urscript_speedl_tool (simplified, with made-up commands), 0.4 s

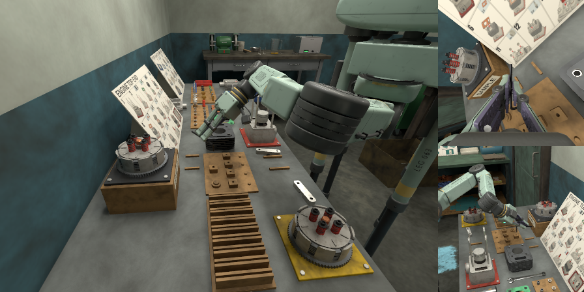R -45 314 606, -68 70 -24, 37 60 71, 5. Base. Camera 431, 0 51 86, 100 -1 0

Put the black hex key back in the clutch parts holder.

speedl(in_tool([0.015, 0.007, 0.034, -0.18, -0.40, -1.88]), a=5)
rq_move(255)
set_base([0.000, 0.000, 0.000])
